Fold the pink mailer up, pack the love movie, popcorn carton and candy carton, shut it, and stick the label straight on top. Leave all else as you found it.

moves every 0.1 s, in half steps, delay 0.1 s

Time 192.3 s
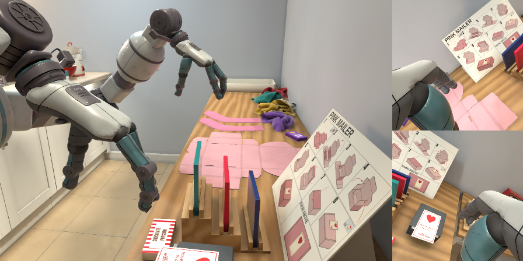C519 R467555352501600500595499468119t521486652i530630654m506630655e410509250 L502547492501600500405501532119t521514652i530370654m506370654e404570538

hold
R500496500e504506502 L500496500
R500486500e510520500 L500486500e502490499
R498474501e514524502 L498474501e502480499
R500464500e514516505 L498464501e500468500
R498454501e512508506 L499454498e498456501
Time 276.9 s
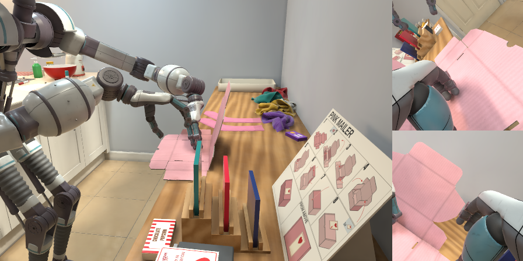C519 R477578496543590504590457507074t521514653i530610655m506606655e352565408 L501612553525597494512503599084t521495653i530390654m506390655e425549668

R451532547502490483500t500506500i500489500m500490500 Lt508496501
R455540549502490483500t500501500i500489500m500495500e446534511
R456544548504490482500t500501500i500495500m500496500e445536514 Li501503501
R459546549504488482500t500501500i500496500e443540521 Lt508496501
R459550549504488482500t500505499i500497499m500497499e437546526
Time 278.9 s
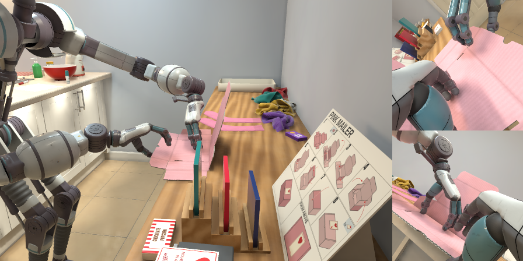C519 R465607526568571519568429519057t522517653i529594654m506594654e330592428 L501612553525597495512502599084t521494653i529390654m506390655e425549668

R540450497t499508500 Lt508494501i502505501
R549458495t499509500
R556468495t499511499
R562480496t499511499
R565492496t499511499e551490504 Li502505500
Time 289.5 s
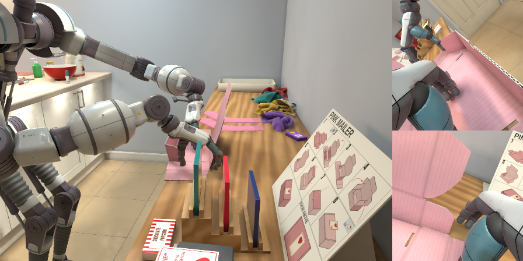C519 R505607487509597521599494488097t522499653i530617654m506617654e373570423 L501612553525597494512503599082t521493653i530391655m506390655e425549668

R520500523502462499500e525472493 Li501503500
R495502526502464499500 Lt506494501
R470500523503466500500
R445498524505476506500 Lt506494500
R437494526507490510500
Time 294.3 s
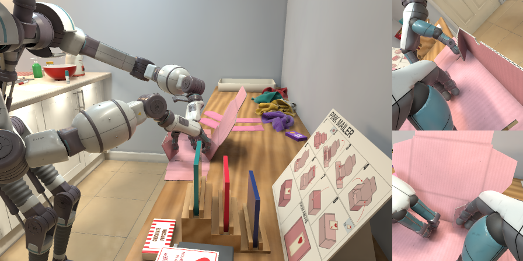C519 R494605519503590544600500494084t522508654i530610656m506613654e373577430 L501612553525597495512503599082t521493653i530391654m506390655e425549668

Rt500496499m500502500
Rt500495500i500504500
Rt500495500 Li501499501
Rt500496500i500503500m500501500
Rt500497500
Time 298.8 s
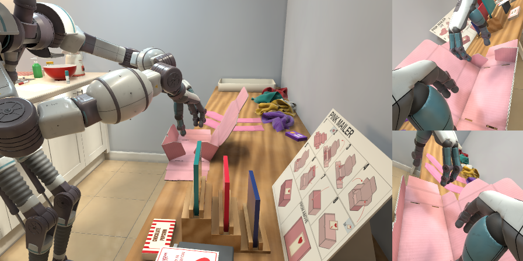C519 R495585521513599506552488585070t521513653i530603654m506604654e391554424 L487583577519598490434520572097t521501653i530383655m506383654e400537700

R502504526491464492500 L489500528492466503500
R504504525491464492500 L489502528491466504500
R505506526493464490500e529490521 L488504527491466504500
R505512526493464490500 L488510524494466505500
R504520525491464492500 L490518520494466505500
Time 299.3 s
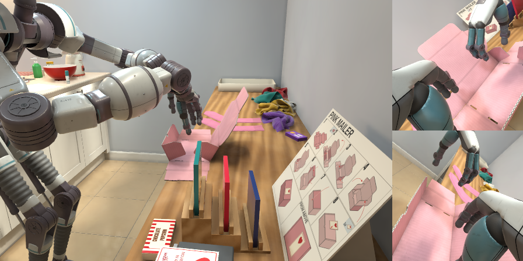C519 R496586527519598504521492597071t521513653i530603654m506604654e398552429 L484584584518598488414522547097t521501653i530383655m506383654e393540703

R502544519492472493500 L490526513491466504500
R501566512495482496500 L490536507491466504500
R498586507497490500500 L490544503492468503500
R500586503499496498500 L490546500494468505500e494540482
R500580500 L491550502494466505500e494542479
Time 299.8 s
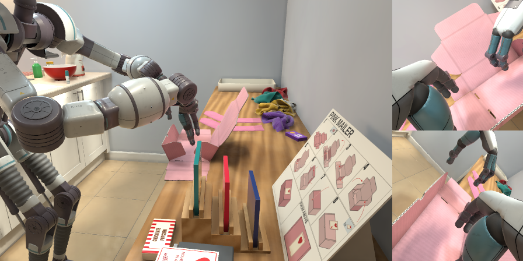C519 R497603530522598503505496600071t521513653i530603654m506604654e399558435 L481593586518597486404521518097t521501653i530383655m506383654e390548701

R500564500 L492548499492466503500e495546476
R498548501 L490552500492466503500
R498536501 L490546500494468505500
R500526500 L496530501497480502500
L500514500498492501500
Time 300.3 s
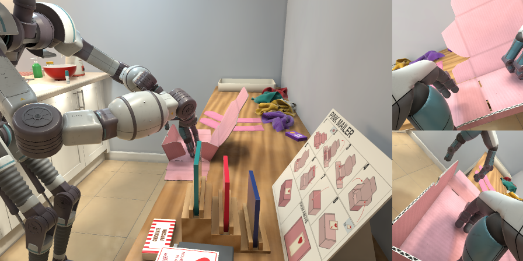C519 R496612531523597501506497600072t519512652i530603654m506604654e397562437 L479604586519597484402518490097t521501653i530383655m506383654e388559695

Rt502501501
Rt503502501i500500501
hold
Ri501500501
Rt504502501 L506502498
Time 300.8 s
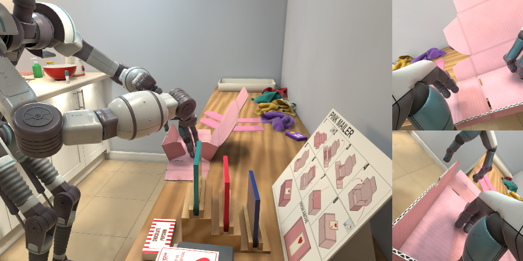C519 R496612531523597501505497600071t520512653i530603655m506604654e397562437 L479604586519597484402517489097t521501653i530383655m506383654e388560695

L508502497
Rt504502501 L508502497
Rt504502501i500501500
R502524496
Rt505502501
L518502501500496500500
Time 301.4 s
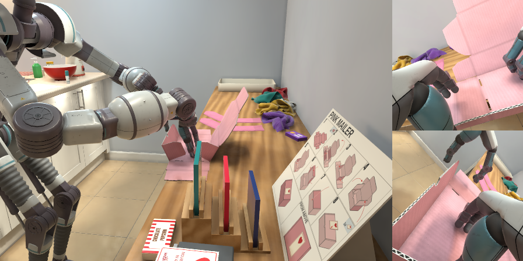C519 R496612531523597501505498600071t520512654i530604655m506604654e398561437 L479604586519597484402517489097t521501653i530383655m506383654e388560694

L546502505500488500500
Rt504500500 L569502505501480502500e534520462
Rt502503500i500498500m500499500 L576502500501470502500e543528447
Rt502507500i500495500m500497500 L567502492500464500500
Rt502509500i500494500 L550502483498462497500
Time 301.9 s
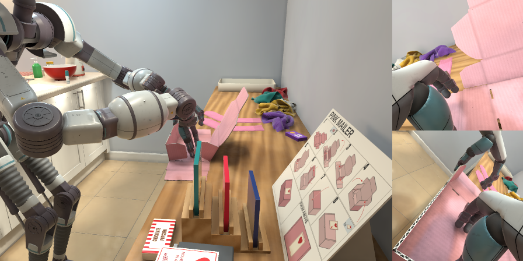C519 R496612531523597501505498600070t520512653i530603655m506602654e398561437 L494604587521597487406517470099t520502653i530383655m506383654e396566684

Rt502507500i500495500 L532504473494462495500t501499501
Rt502506500i500496500m500501500 L519504463490462493500
R503524498t502504500i500498500 L510504460487468492500t502499501
Rt502503500 L502504466487480492500t503499500e504530462
Ri500499500m500501500 L503506490492494496500e498506497
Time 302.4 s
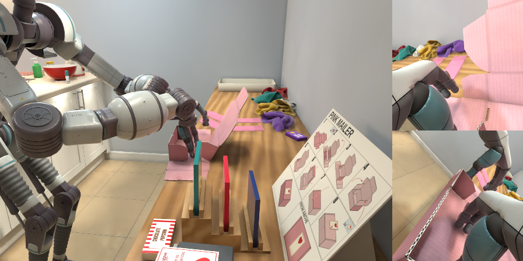C519 R496612530523597501506498600070t520513653i530603655m506602654e397561437 L498604579529594485419516444097t520500654i530383655m506383654e400577669

Rt502502500 L512508529502512503500t503500500e494476535
L520508553508526511500t502501500e490454560
Rt502501500i500499500 L519510556506534515500t501501500e488444570
L519512546501538514500t499501500
Rm500501500 L529510535498540511500
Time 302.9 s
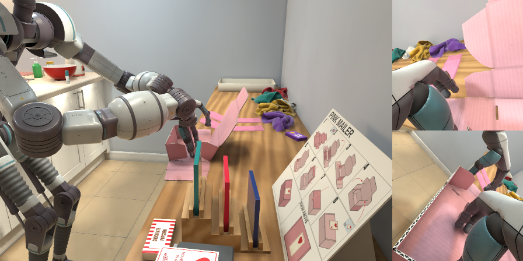C519 R496612531523597501505497600070t520512653i530603655m506603654e397561437 L501606589518597483408511463097t523501654i530383655m506383654e398567682

L545508529499540508500
L560504523499540506500
L565502513498540501500
Ri500501500 L561500501497540500500
L546502488497540500500
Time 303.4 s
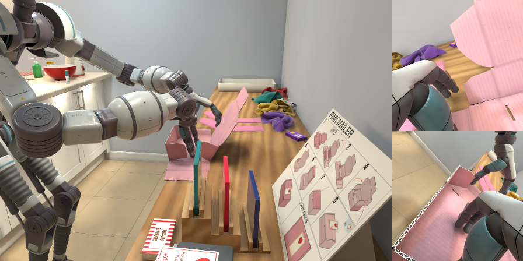C519 R496612531523597501505497600071t520512653i530603655m506603654e397561437 L513607593507597478400507498098t522501654i530383655m506383654e401558687

L529502475498540501500
L504502472500538500500e517478502
L471502479499534498500e499476518
L446502488497526502500
L428496492496516508500
